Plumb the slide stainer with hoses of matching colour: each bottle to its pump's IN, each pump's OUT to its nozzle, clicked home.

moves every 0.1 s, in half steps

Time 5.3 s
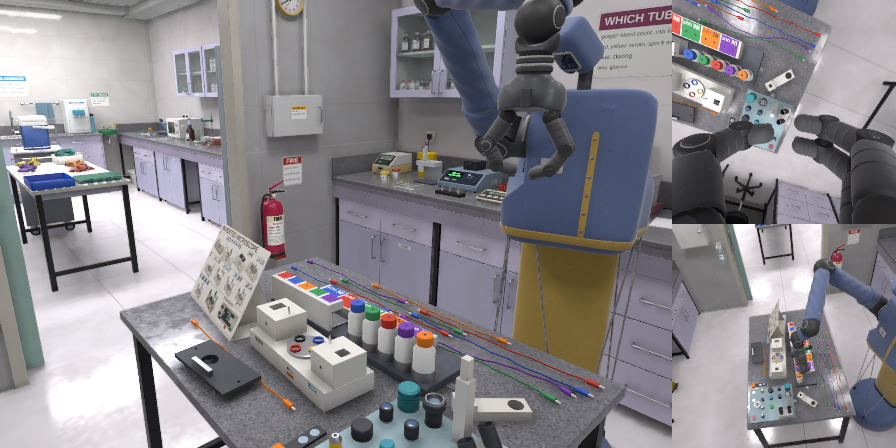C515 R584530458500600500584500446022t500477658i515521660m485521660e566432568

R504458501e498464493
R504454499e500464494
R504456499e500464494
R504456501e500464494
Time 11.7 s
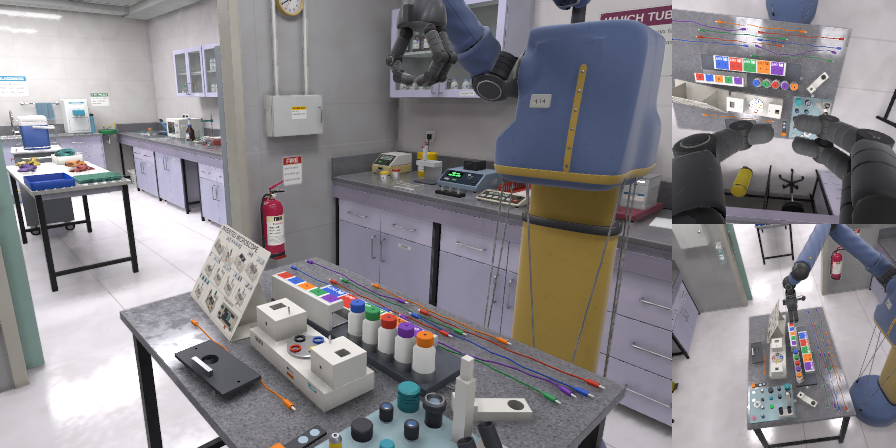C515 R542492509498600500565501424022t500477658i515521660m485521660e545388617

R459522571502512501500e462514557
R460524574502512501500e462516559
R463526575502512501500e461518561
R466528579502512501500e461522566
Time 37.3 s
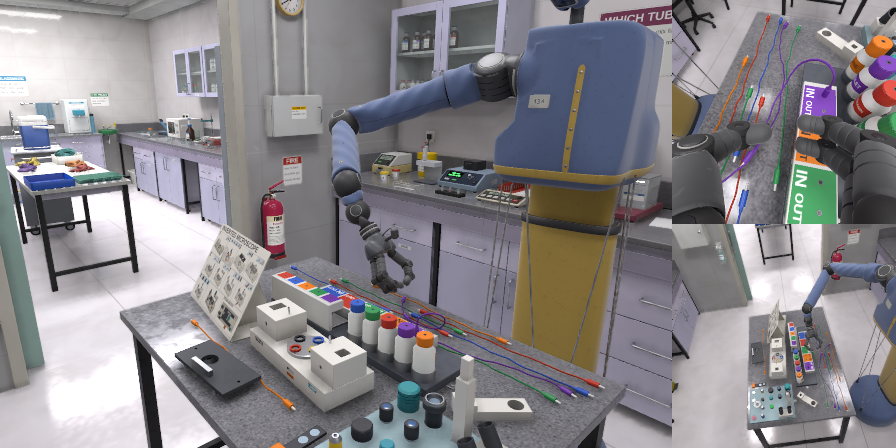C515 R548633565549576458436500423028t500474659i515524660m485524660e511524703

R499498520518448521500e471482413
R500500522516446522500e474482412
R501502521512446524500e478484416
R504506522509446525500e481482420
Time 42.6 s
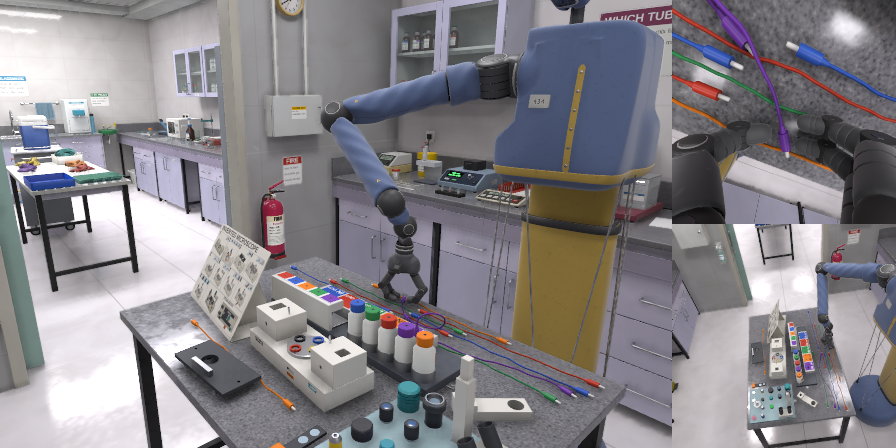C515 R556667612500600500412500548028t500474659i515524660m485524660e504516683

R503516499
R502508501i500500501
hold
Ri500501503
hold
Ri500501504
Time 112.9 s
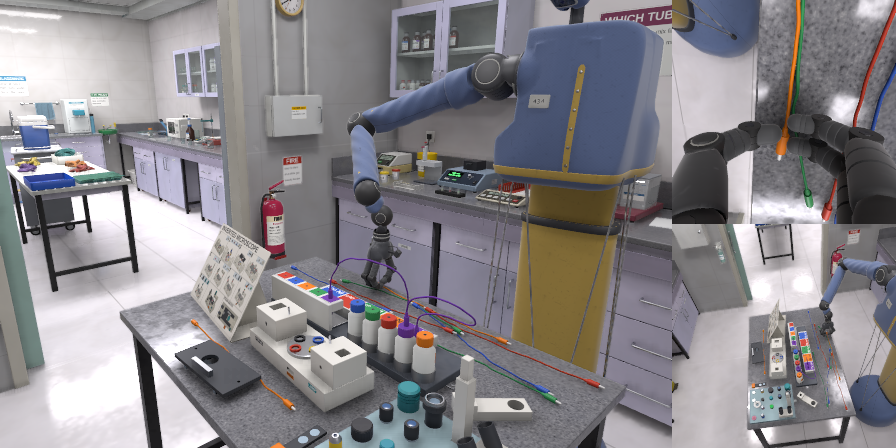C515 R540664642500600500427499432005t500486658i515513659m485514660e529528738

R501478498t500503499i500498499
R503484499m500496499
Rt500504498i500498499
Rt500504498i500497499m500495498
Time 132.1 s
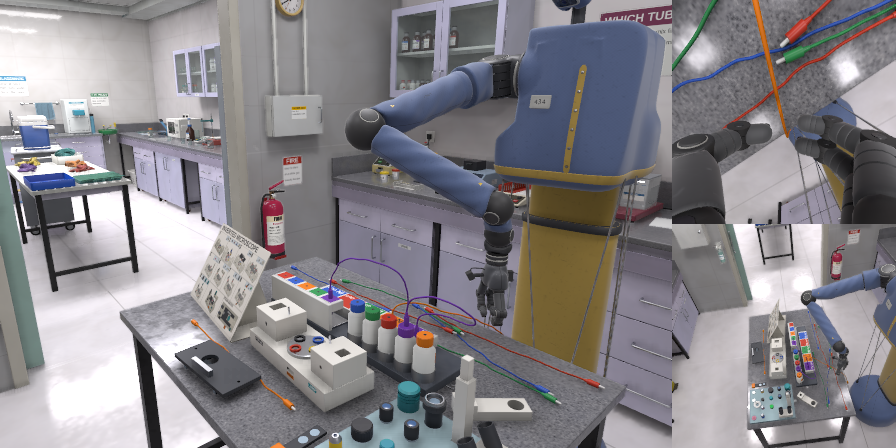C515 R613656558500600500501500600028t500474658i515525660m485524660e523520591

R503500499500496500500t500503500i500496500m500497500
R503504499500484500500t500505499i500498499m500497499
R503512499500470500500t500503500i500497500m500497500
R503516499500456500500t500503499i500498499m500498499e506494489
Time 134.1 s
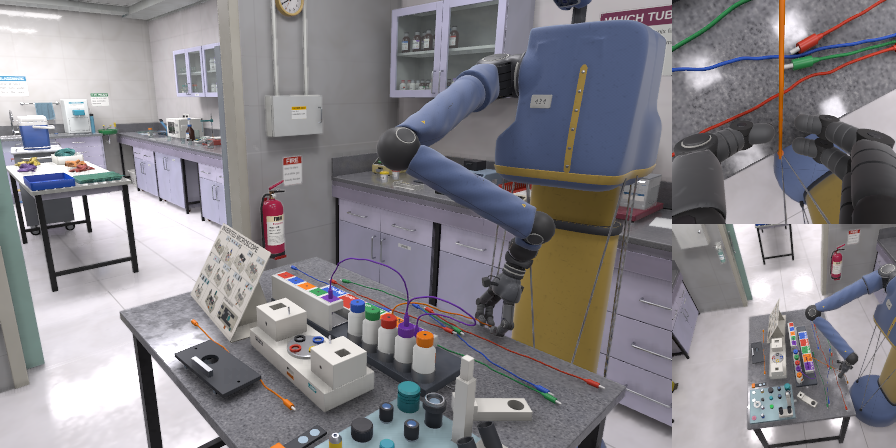C515 R612665559468595499487497599022t500477659i515521660m485521660e545532570

R503492504497520528500e595480403
R504492502496520525500e609458394
R504494502496520525500e620452395
R502494501497518523500e613458412
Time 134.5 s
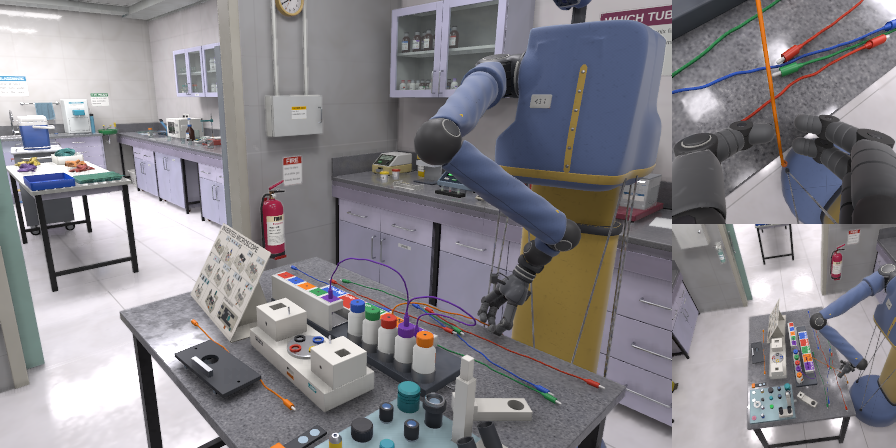C515 R612664560452588501501499600022t500477659i515521660m485521660e567525549

R502496501499510515500e576470445
R500498500501504507500t500505500i500495500m500495500e536480474
R499498502
Rt500505500i500495500m500495500
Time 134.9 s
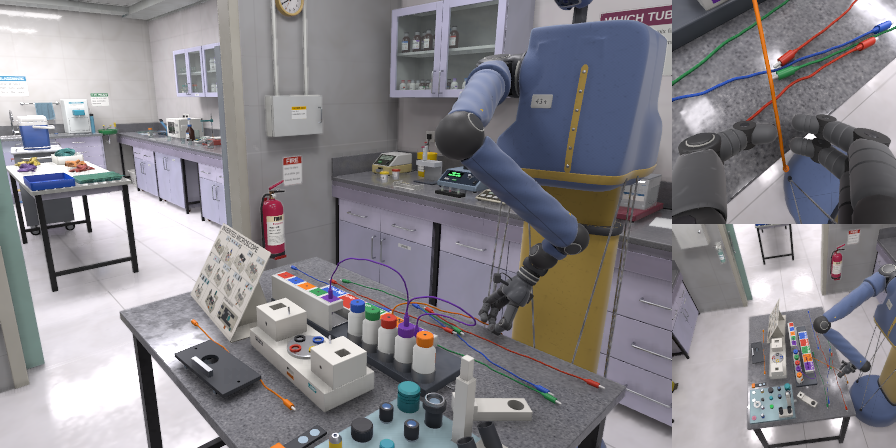C515 R611663560448585503505499600014t500481659i515518660m485517660e578521542

Rt500504500i500495500m500495500
Rt500503500i500495500m500495500
Rt500503500i500495500m500495500
Rt500504500i500495500m500495500
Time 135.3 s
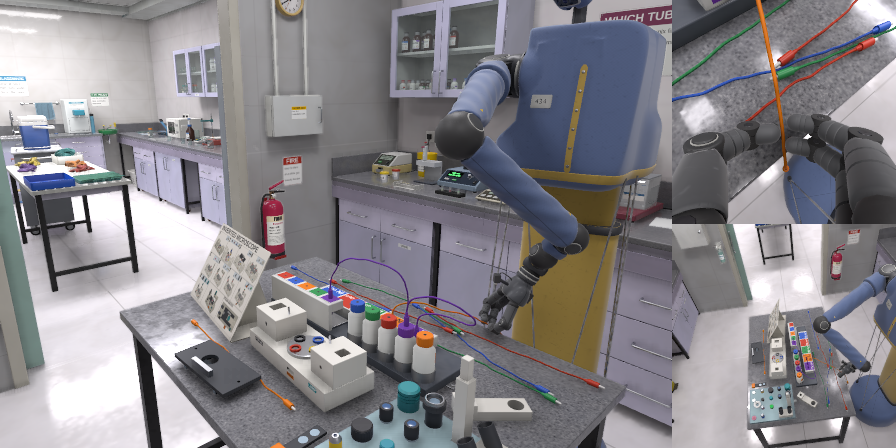C515 R611663560448585503505499600005t500485659i515512660m485512660e578521542

Rt500504500i500495500m500495500
Rt500504500i500495500m500495500
Rt500505499i500494499m500494499
Rt500505499i500494499m500494499
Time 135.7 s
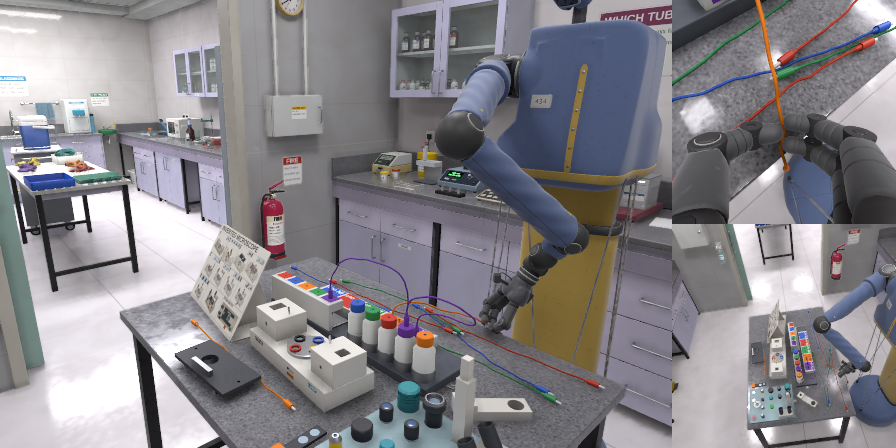C515 R611663560448585503505499600000t500488660i515508661m485509661e578521542

Rt500501499i500494499m500494499
Rt500503497i500497498m500497498
Rt500507496i500495497m500495497
Rt500510494i500494495m500493495
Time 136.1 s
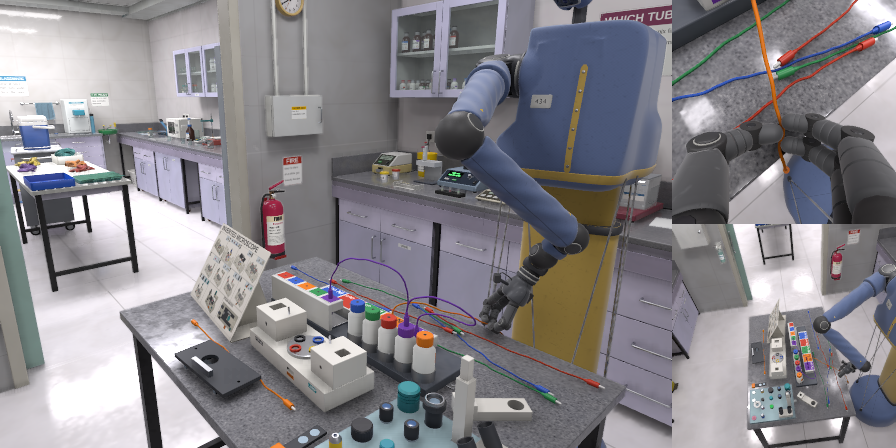C515 R611663560448585503505499600000t500488659i515506661m485507661e578521542

hold
Rt500509495
R502494501m500494497
R502490501
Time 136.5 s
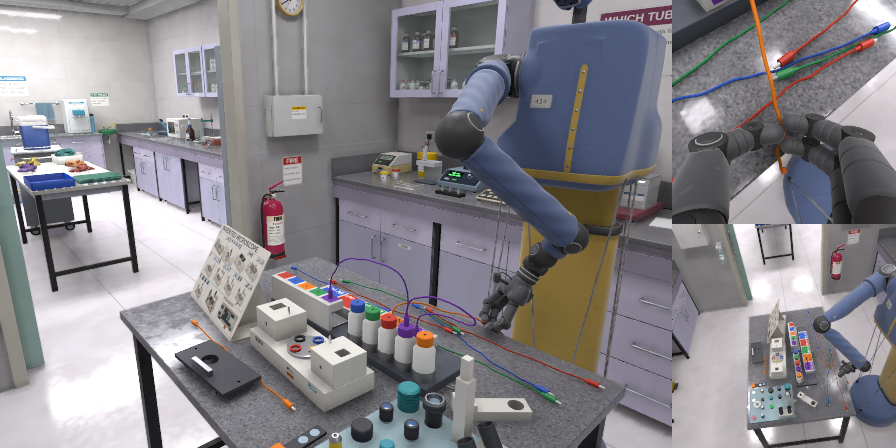C515 R611663560448585503505499600000t500489659i515507660m485506660e578521542

R503484499
R503478499
R503476499e503472490
R502478501e511462483
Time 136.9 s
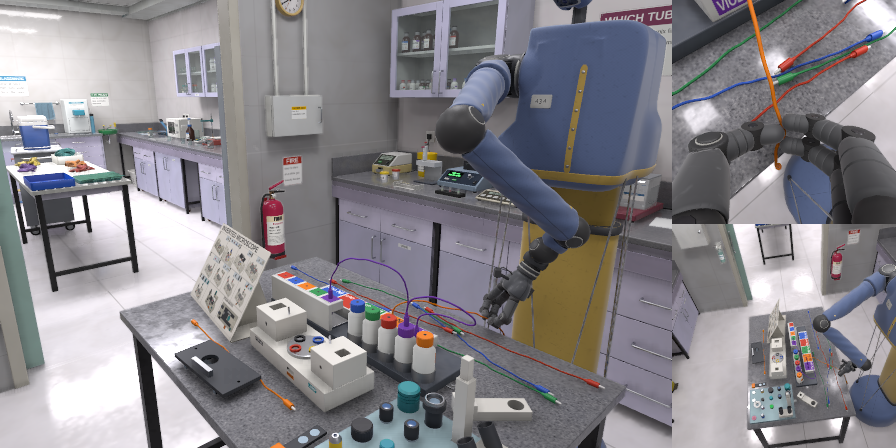C515 R611659560448585503504499600000t500489659i515507660m485506660e578517540

R502480501e515464483
R502486501e512468486
R504492500
hold
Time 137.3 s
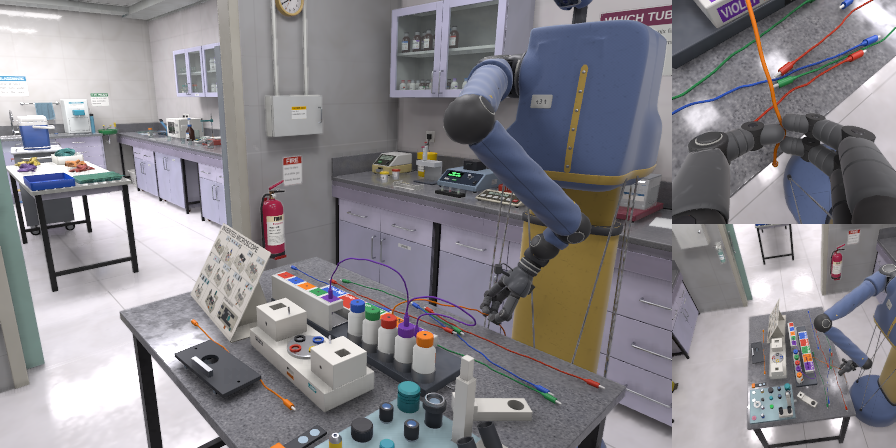C515 R612656560448585503504499600000t500489659i515507660m485506660e582511537

R502498501
hold
hold
hold
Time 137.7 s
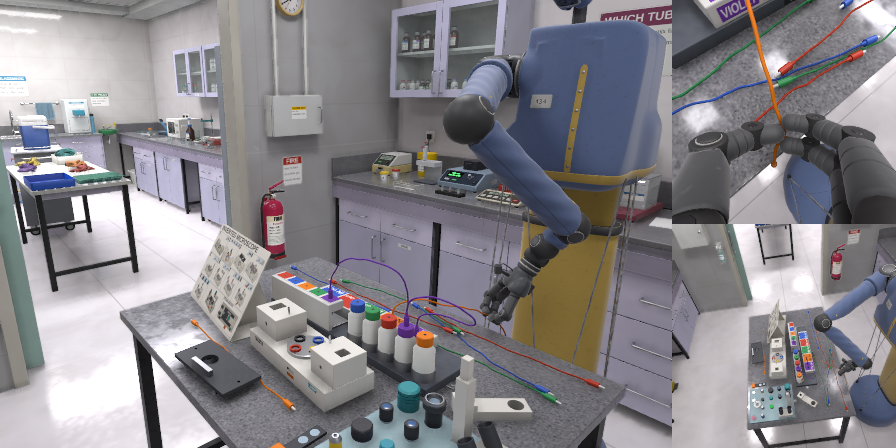C515 R611656560448585503505499600000t500489659i515507660m485506660e581511537

R502496501500502500500
R499490497500510500500
R496484495500520500500
R488480492500534500500
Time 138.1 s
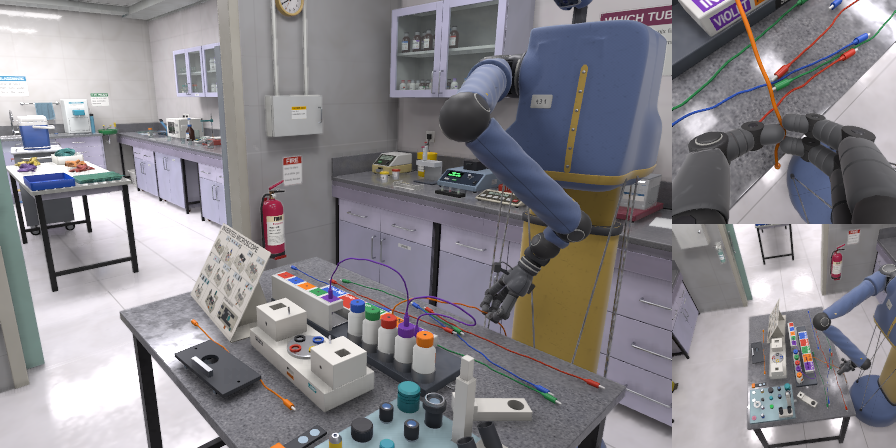C515 R611654559448585509515499599000t500489659i515507660m485506660e579510538

R484480487500546500500
R476480481502552501500e459464515
R473478479502556501500e466448509
R473476475500560500500e450458522
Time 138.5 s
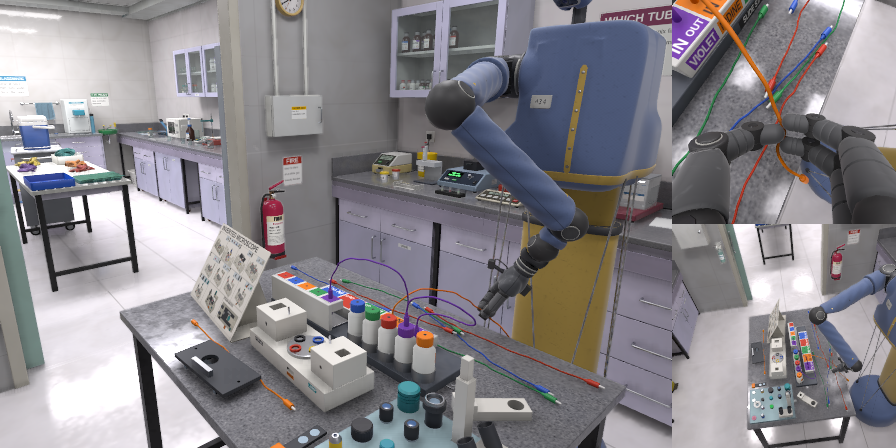C515 R605650556455585528553500585000t500489659i515507660m485506660e571502541

R472476472501560498500e434474536
R466474471501560498500e443466531
R464470470500560500500e457452523
R466468469500558500500e450466531
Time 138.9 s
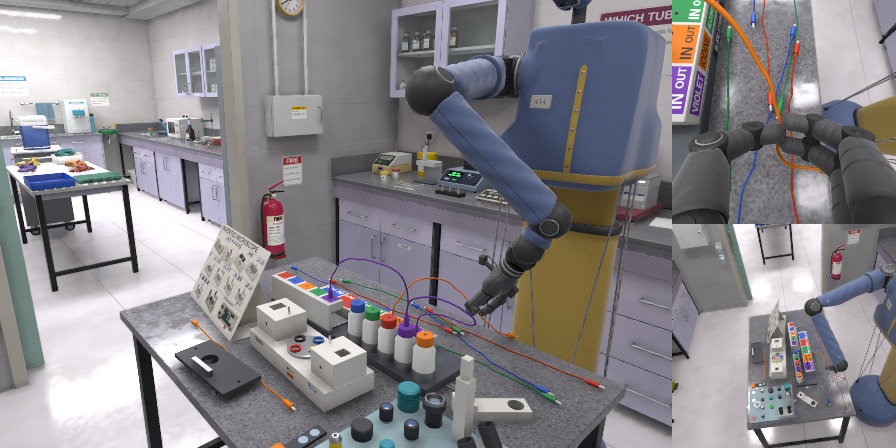C515 R598644550472585545585499553000t500489659i515507660m485506660e560494547

R467468467501558498500e439482543
R467466467501560498500e437490548
R467464467500558500500e438496551
R470462466500558500500e438500554
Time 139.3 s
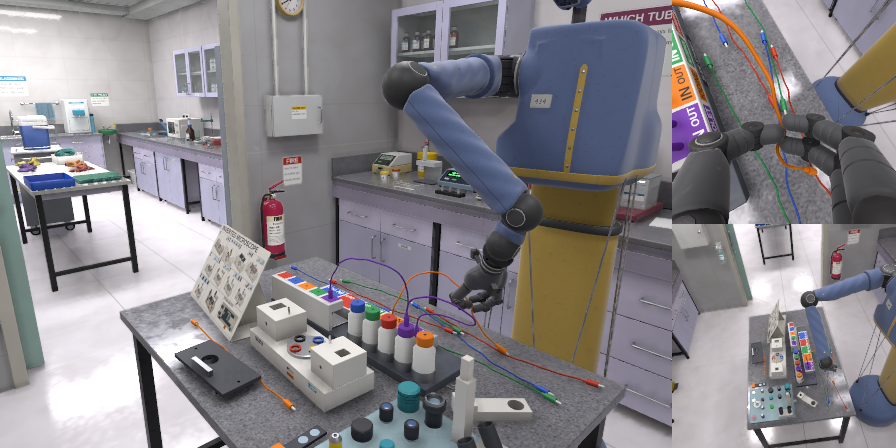C515 R591637543495585552599499512000t500489659i515507660m485506660e546491557

R470460466500560500500e441498553
R473458466502560501500
R475458467503558499500
R479458467506556497500e459502549
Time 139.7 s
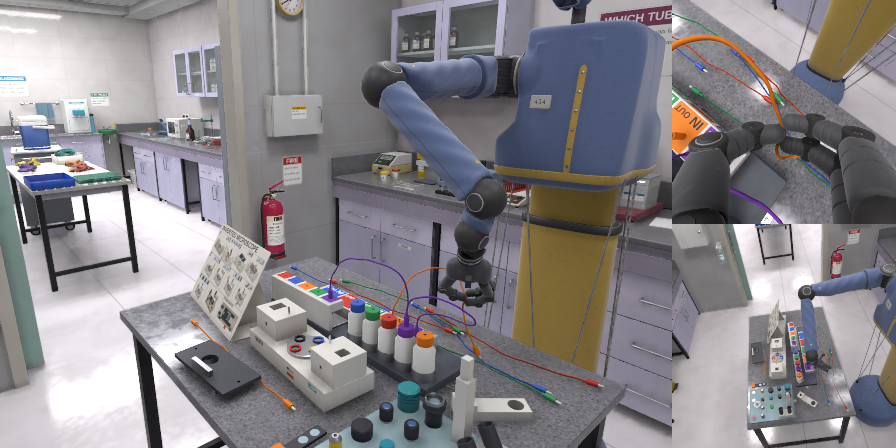C515 R586628535518584550595499468000t500489659i515507660m485506660e534490569

R480458469512554495500e475490530
R482460470516552490500e484494523
R484462469518550487500e484512523
R484466474517548484500e480520526
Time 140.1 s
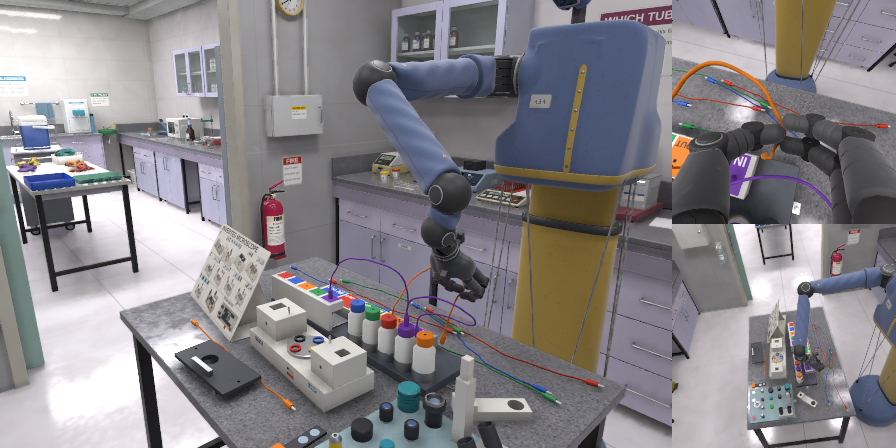C515 R582620528544576548575498434000t500489659i515507660m485506660e528489576

R485468477518546482500e485514524
R487466477517546480500e481518528
R490468477514546478500e471534543
R490470479512544477500
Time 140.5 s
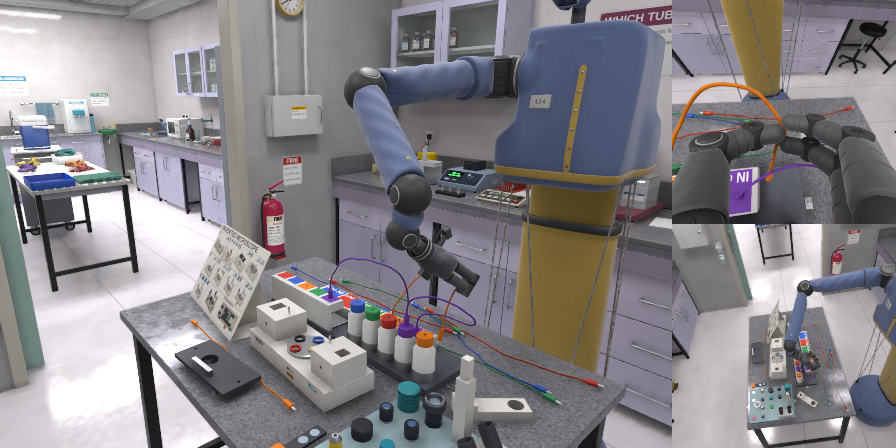C515 R579613523569563536548498412000t500489659i515507660m485506660e523493584

R491472482510544476500
R493472483508544475500
R492472485507542474500
R494474486505542473500
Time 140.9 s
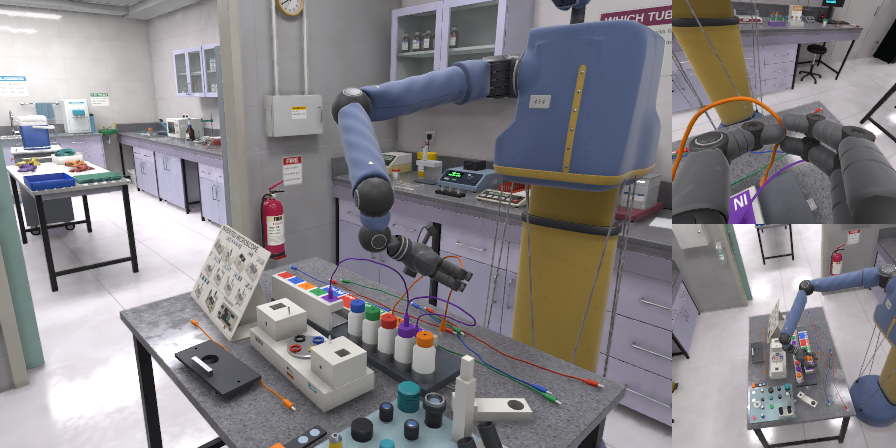C515 R577606518587547515519498402000t500489659i515507660m485506660e514506602

R495476484502542474500e478602612
R494478486500544473500e482606621
R494478486498544474500e490604623
R496480487497542476500
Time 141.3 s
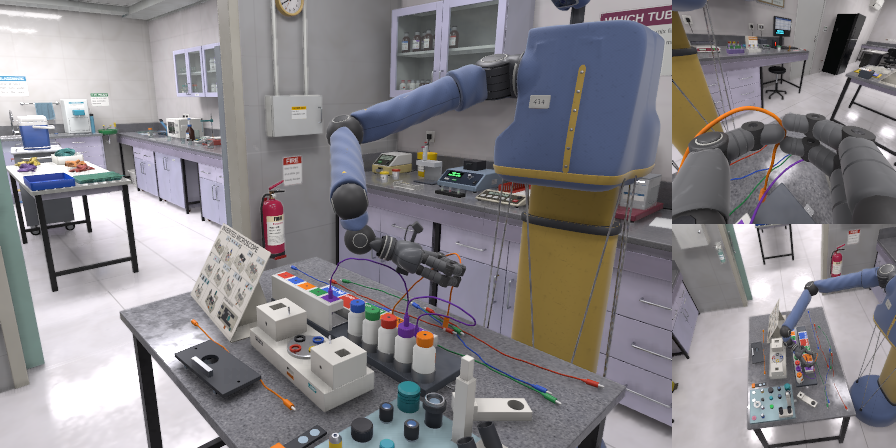C515 R576601514595530487488497401000t500489659i515507660m485506660e510526627

R498482487495540479500
R497484489492538480500
R497486489492538480500
R497488489493538483500
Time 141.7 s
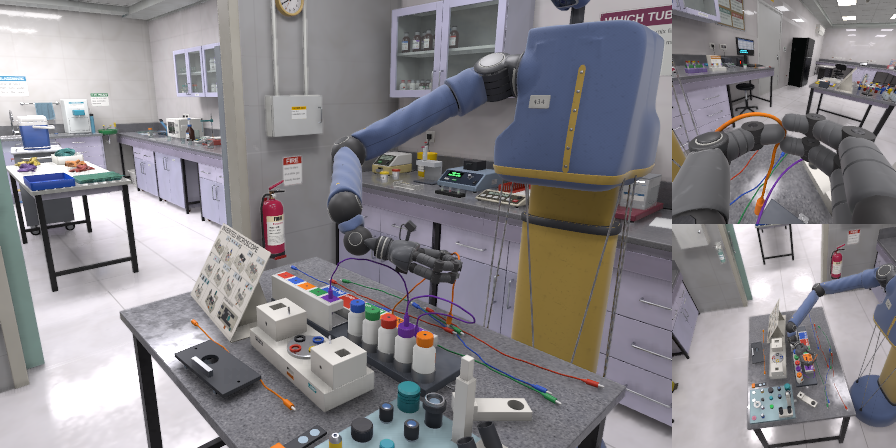C515 R574598511591516461461497408000t500489659i515507660m485506660e513545651

R497488489492538485500
R498488490489540486500
R498488490492544489500e546568598
R498488487495548493500
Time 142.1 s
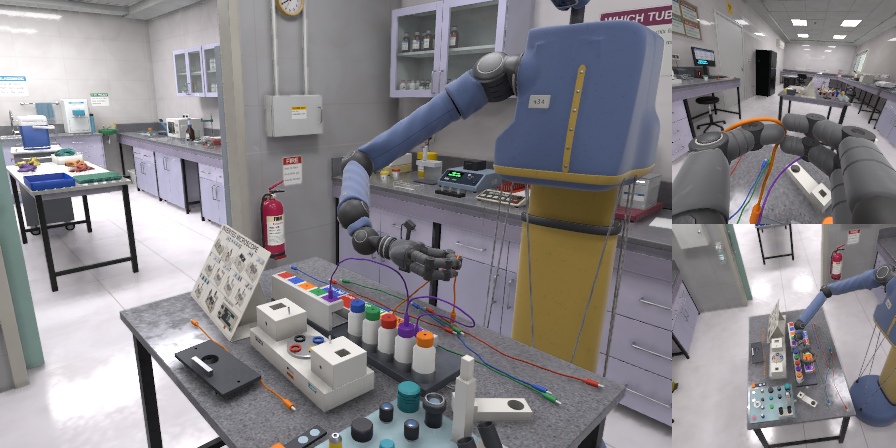C515 R571596508577506436437497423000t500489659i515507660m485506660e522560671

R496488487496550498500
R498490487498550499500
R496490487498550499500
R498492486499552497500
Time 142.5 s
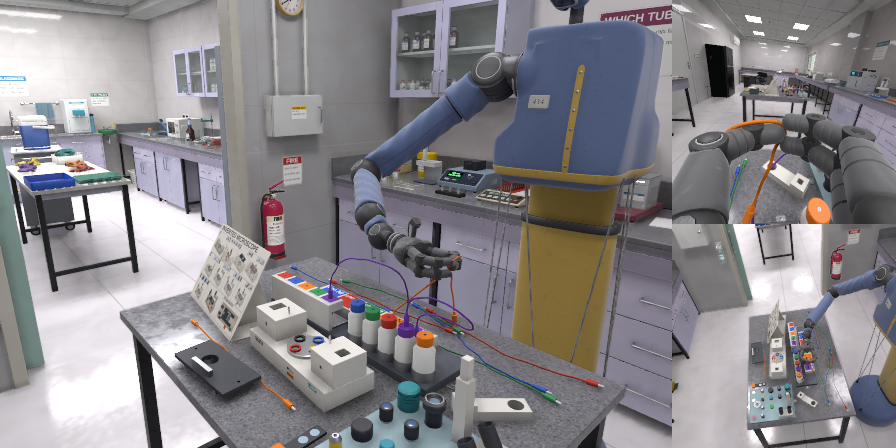C515 R567596506552504415415495448000t500490659i515507660m485506660e531570688

R499492484501554498500e556548552
R500494482501554498500e558550539
R500496482501554498500
R499500484502556496500
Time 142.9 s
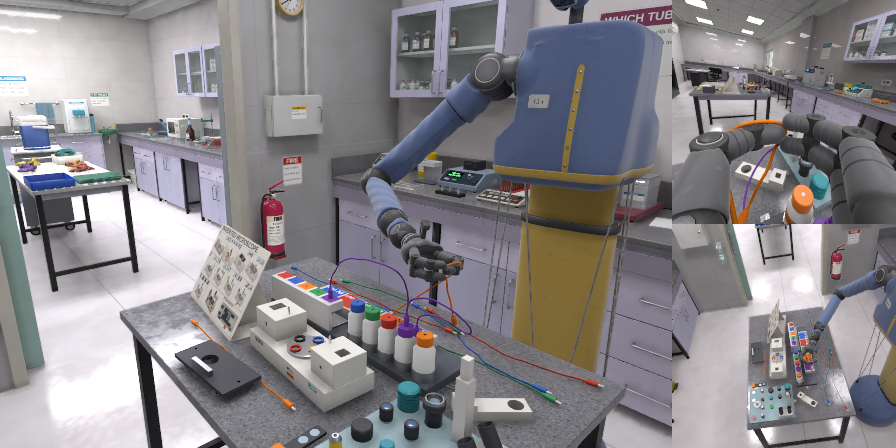C515 R563598504520504402402494480000t500490659i515508660m485506660e542579697

R498502483503556495500
R499506484503556495500
R498506483503556495500e602586476
R496510482501558494500e612590461
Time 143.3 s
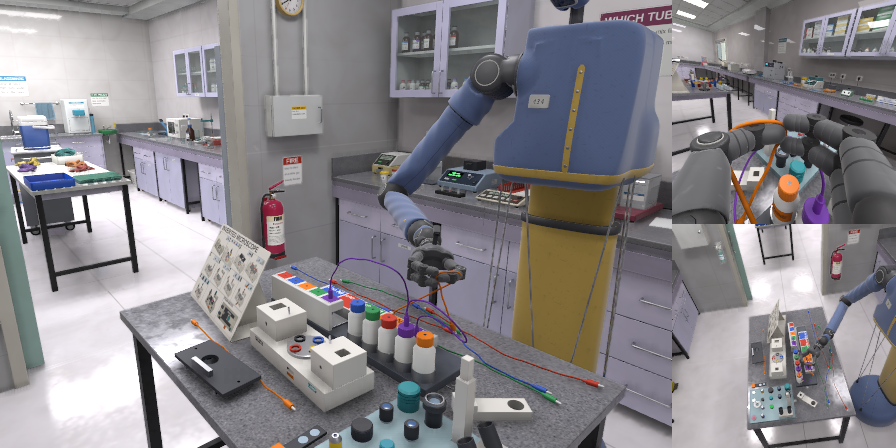C515 R558601502485503401401494514000t500491659i515508660m485506660e559593697

R494514481501558494500
R495518484501558494500i500492496
R495518484501556494500
R495522484501556494500
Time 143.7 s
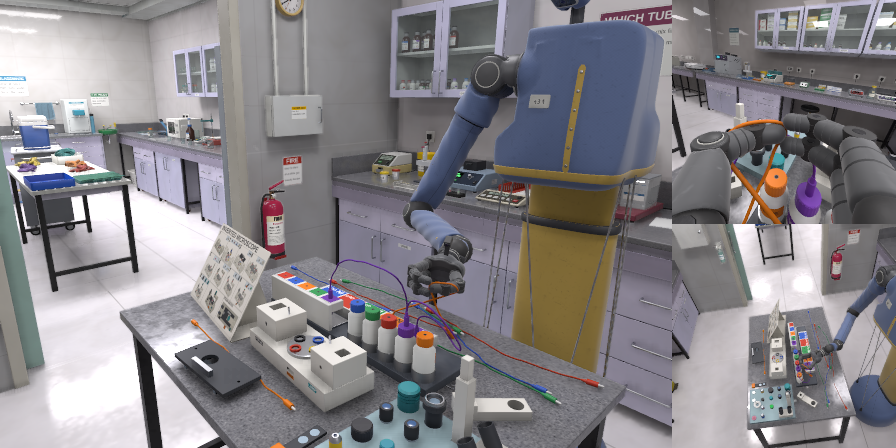C515 R554607501452503412412494548000t500491659i515508660m485506660e582609687

R490528484502554496500
R486536484502550496500e622550395
R487534486500540496500
R490530488500530496500
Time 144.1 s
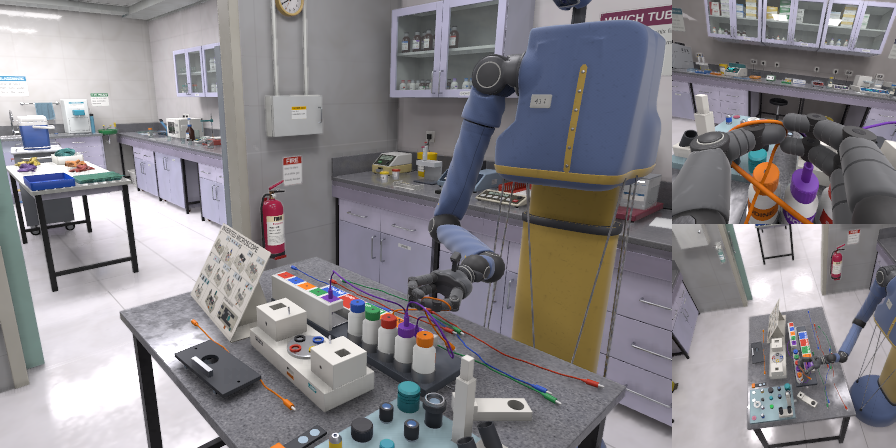C515 R549615499429504429429495571000t500490659i515508660m485506660e604619670

R496522491499522497500
R500512491501516498500
R504504493501510498500
R505498496501506498500
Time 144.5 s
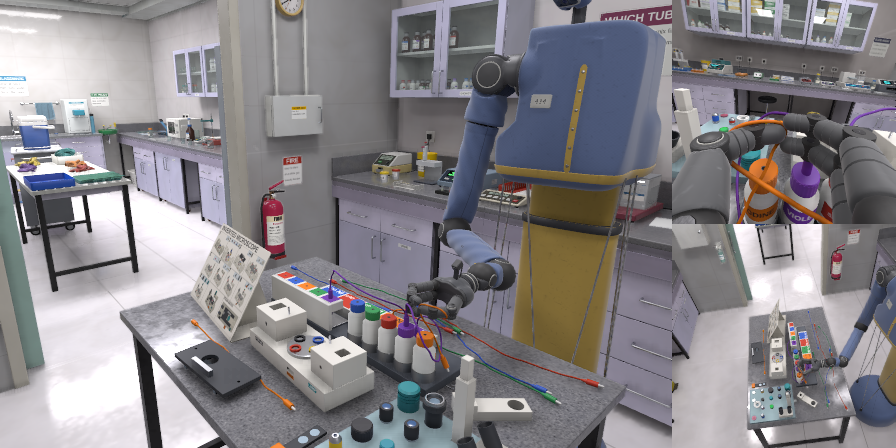C515 R547618498423504436436495577000t500490659i515508660m485506660e612621662

hold
R507496495
hold
hold
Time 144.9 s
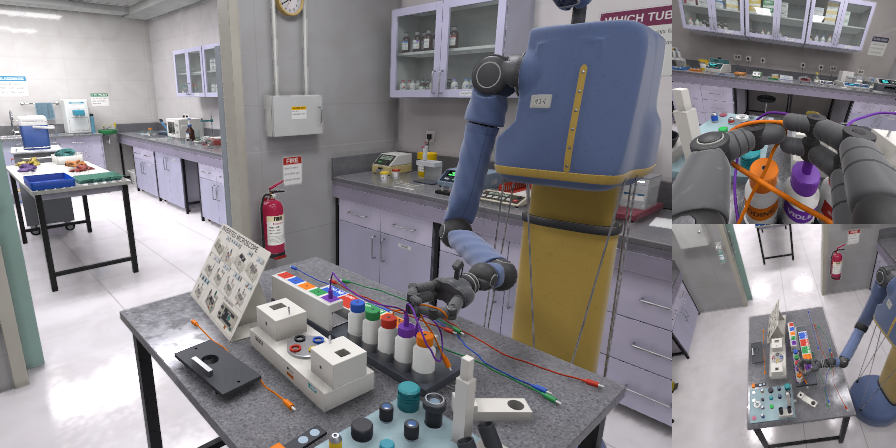C515 R547618498423505437437495577000t500490659i515508660m485506660e613621661

hold
hold
hold
hold
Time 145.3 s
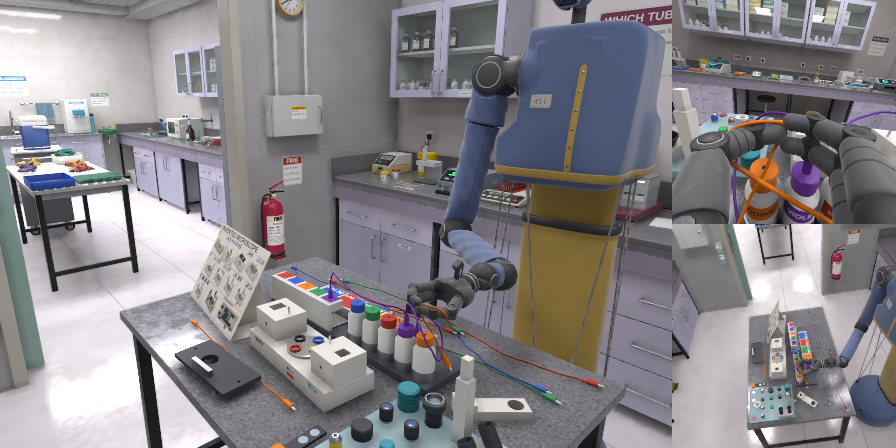C515 R547618498423505437437495577000t500490659i515508660m485506660e613621661

R512490502498496499500
R520486506501490498500
R526480507503478495500
R525476508506468492500e424478573
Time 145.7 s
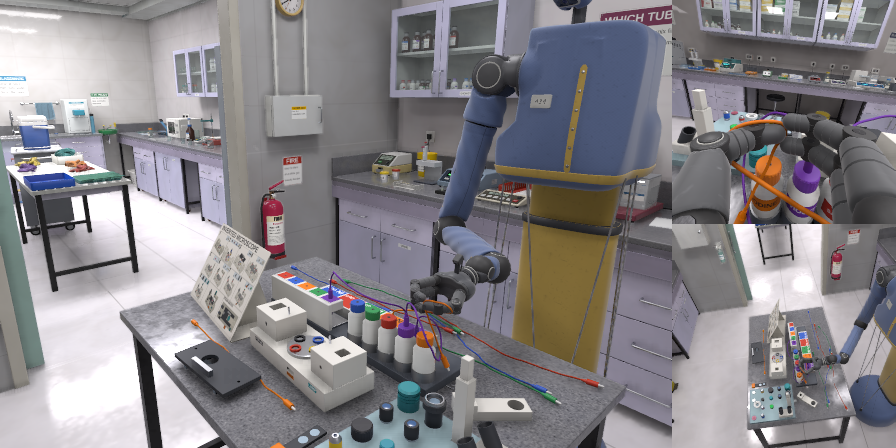C515 R551616500431508428428495569000t500490659i515508660m485506660e609620668

R527476509509462491500e399466583
R528476508509458491500
R529476506512454490500
R529474504513454493500
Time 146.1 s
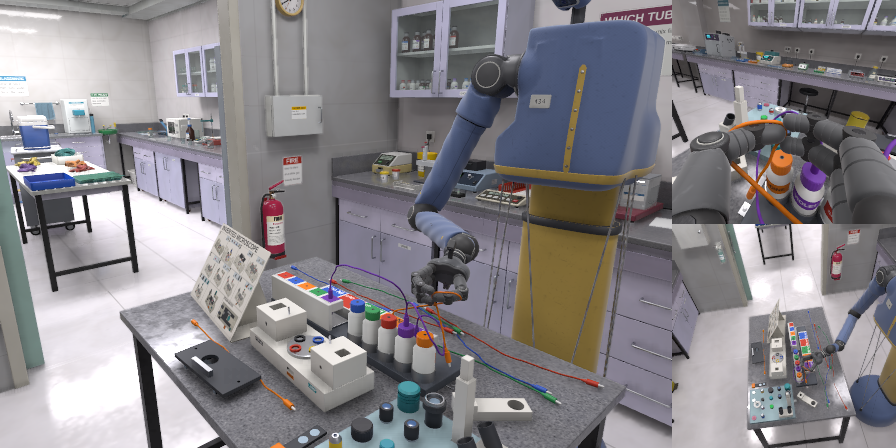C515 R557612501457518412410495543000t500490659i515508660m485506660e586611685

R529476504513454493500
R529478504514454494500e367418539
R529478504516454495500e371412523
R530480502516454495500e383414509
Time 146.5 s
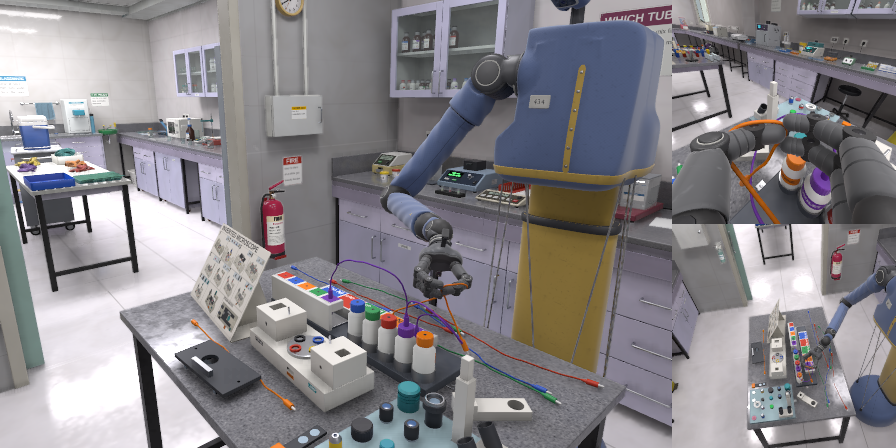C515 R563609503488529405401495511000t500490659i515508660m485506660e561596694

R530484502516454495500e395418495
R530486502517454498500
R530486502519454498500
R531488500518454500500
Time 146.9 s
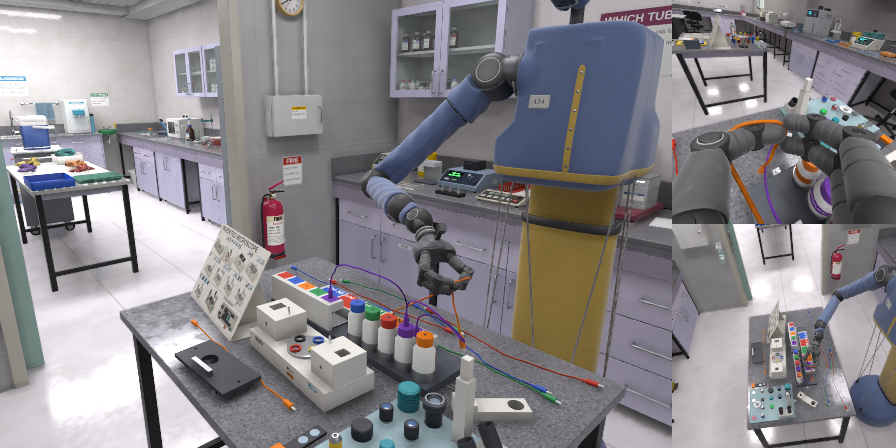C515 R569608504519540410403495477000t500490659i515508660m485506660e541580691

R530490500517454502500
R527492500519454503500
R528494503518454505500
R528498503517454507500
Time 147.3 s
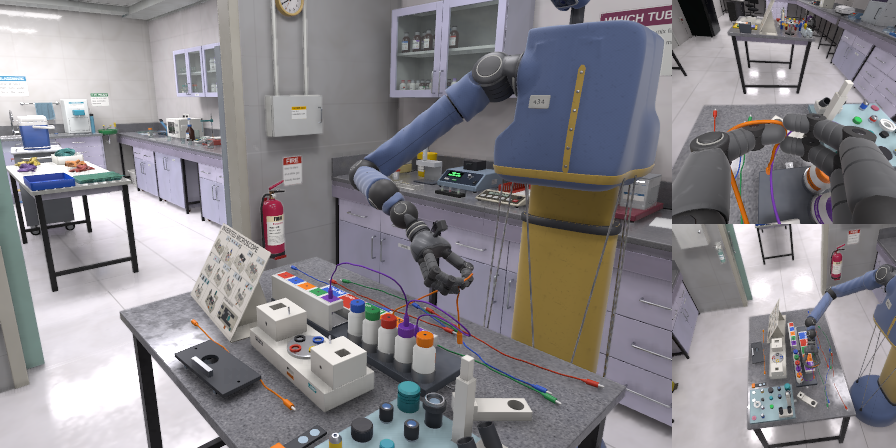C515 R575608506545550427417495445000t500490659i515508660m485506660e529570679

R528500503518452509500e452448410
R528502503517452511500e457448401
R528504503514452512500e466452397
R528506503513452514500
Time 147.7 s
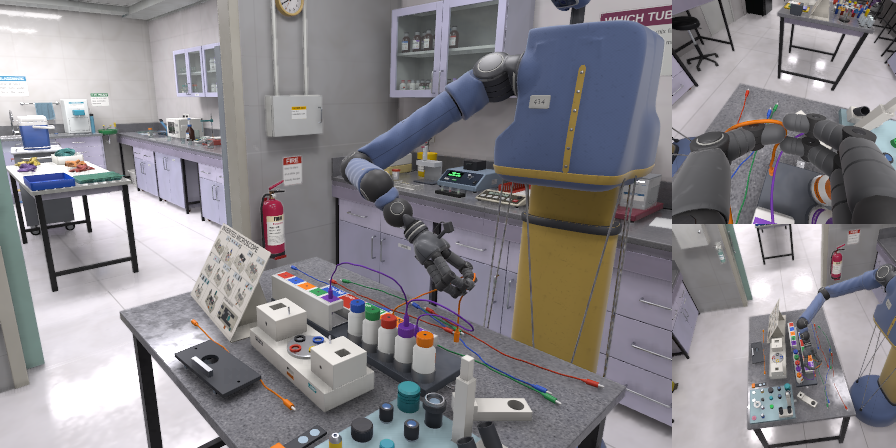C515 R580610508562561451441496420000t500490659i515508660m485506660e521560661

R526506502512450515500
R527510505511450517500
R527512505510448516500
R529512506507448517500e496448381
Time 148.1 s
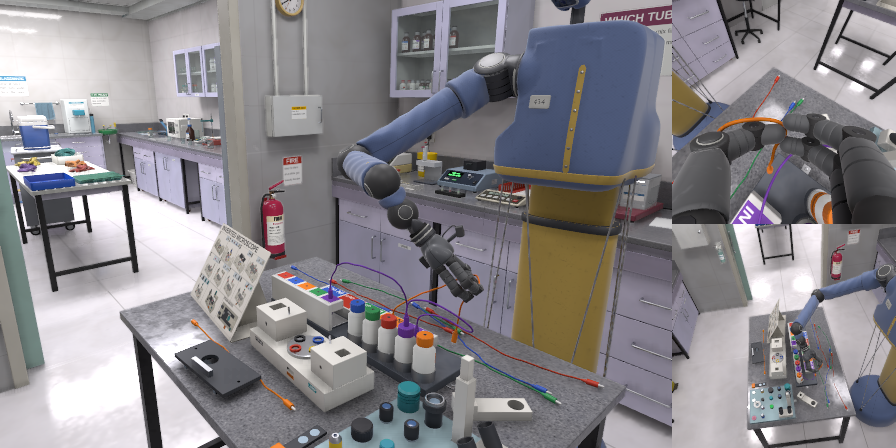C515 R585614511567571480474497403000t500490659i515508660m485506660e518551639

R529512504506448519500e492424381
R529512506503448520500e489404382
R527514505501446521500e494396382
R528516508500446522500e503392382
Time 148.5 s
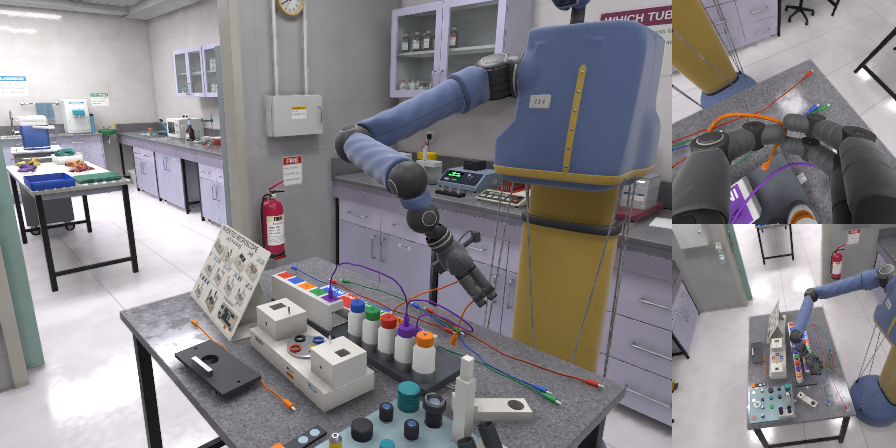C515 R591618513559580505513497401000t500490659i515508660m485506660e516533615

R528516508498448521500e512390387
R527514509496446521500e521382387
R527516509493446519500e528388393
R528516510491446518500e537408402
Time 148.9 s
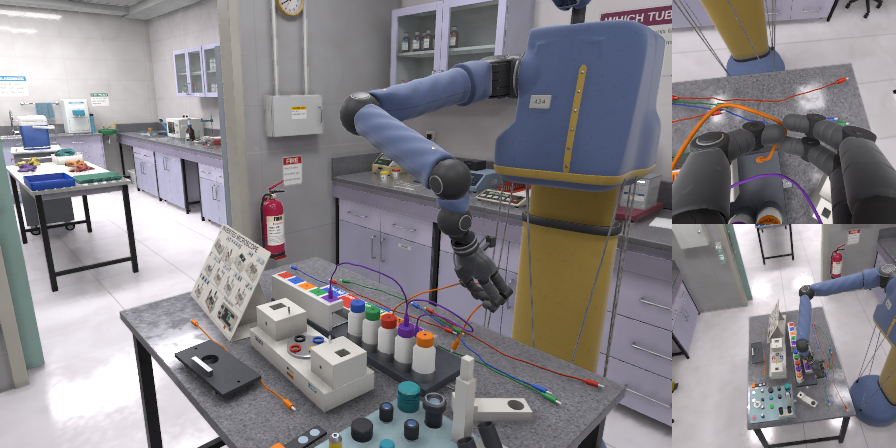C515 R595622515542588522551497414000t500490659i515508660m485506660e520509592

R528516512489446517500e543418409
R528516512488446519500e544434424
R526514511485444517500e540454440
R528512510484444514500
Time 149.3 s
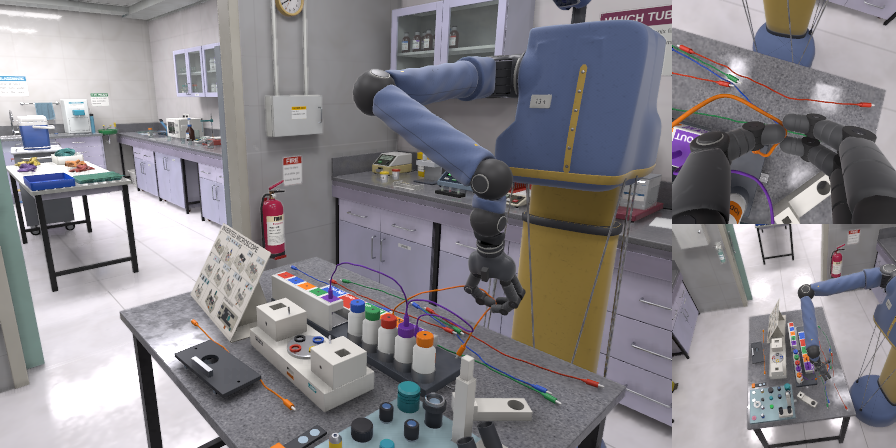C515 R600626518520594526582498442000t500490659i515508660m485506660e529495576

R527510509483444511500
R527510509484442510500
R525506508480442508500e519490476
R525506508479442505500e507496490
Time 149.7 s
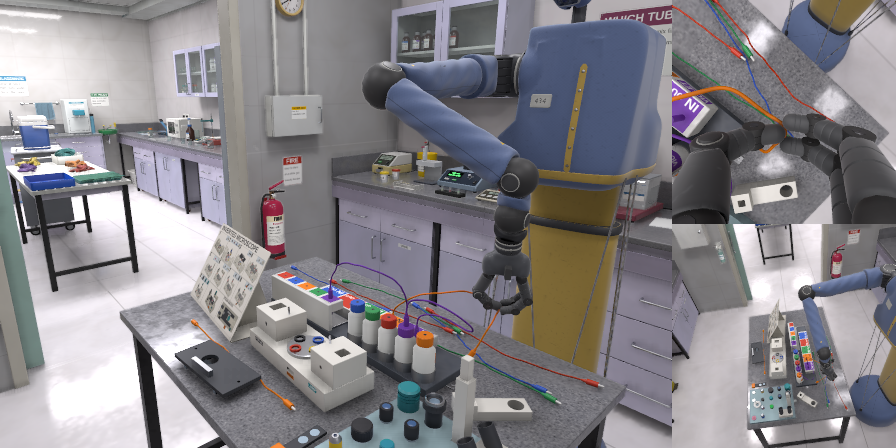C515 R604629519504598518598499483000t500490659i515508660m485506660e534490569

R525504508480442503500
R524502506481442502500
R521496502480440499500
R521498504482440495500
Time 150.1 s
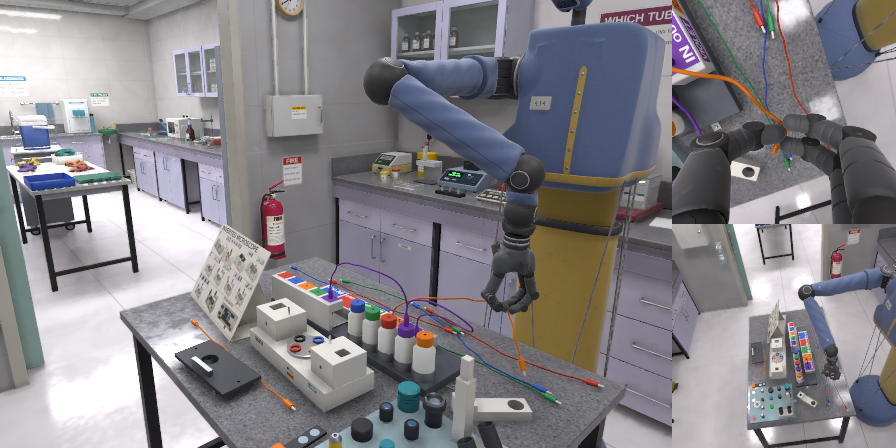C515 R609630520499600504596500528000t500490659i515508660m485506660e535488568

R517496502488444496500e495484506
R513496500492450498500
R514498498496462498500
R511506501500476500500
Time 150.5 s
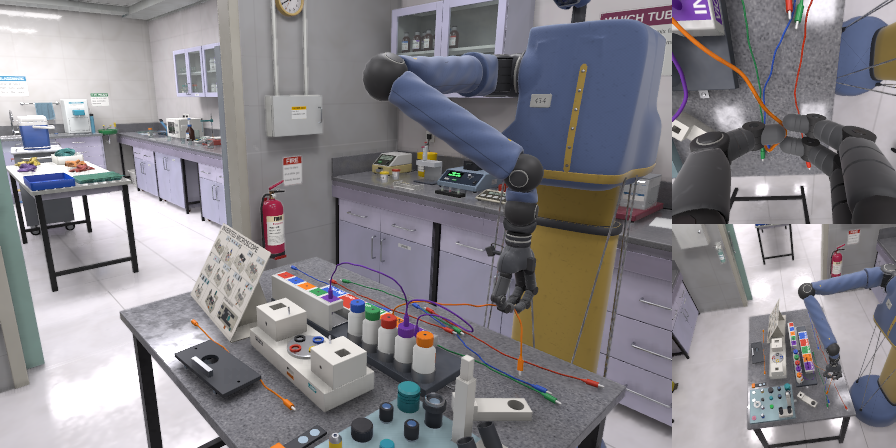C515 R611630520500600500582500558000t500490659i515508660m485506660e535485568

R504514502500488500500
R498528504
R496540507e498530504
R496546512e502532501
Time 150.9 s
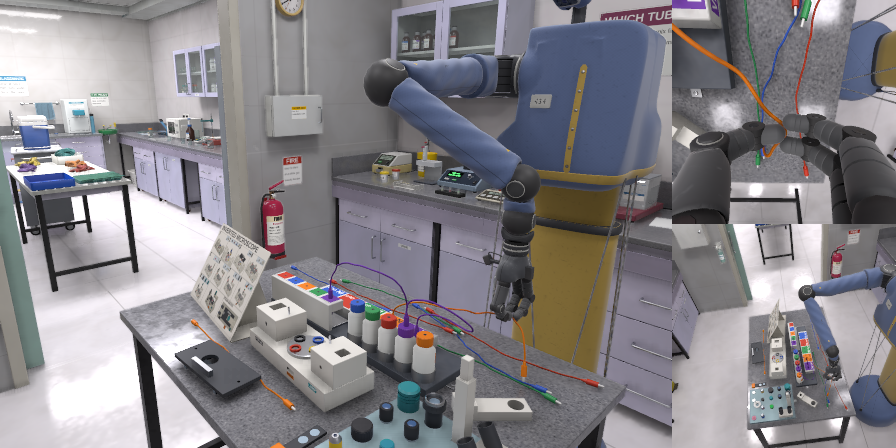C515 R610637521501600500580500561000t500490659i515508660m485506660e535489567

R494548512
R491548513
R492548516
R490546520
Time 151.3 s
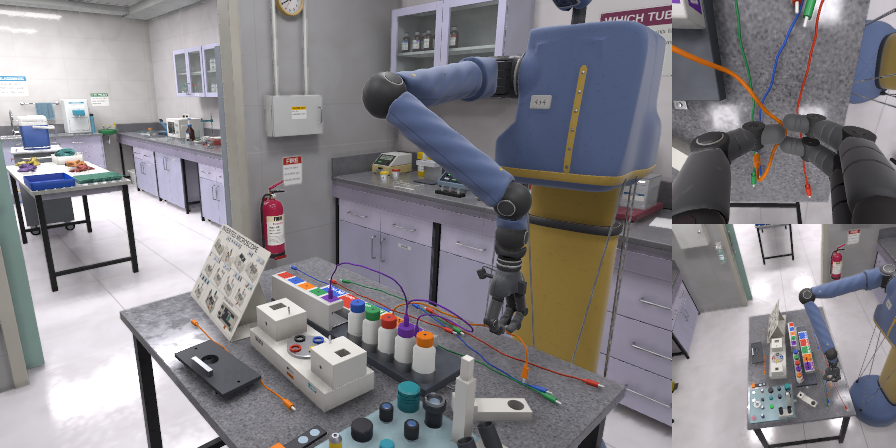C515 R608648524501600500580500560000t500490659i515508660m485506660e534497569

R487544520
R487544520e486548527
R486542522e479562541
R484542526e479554541
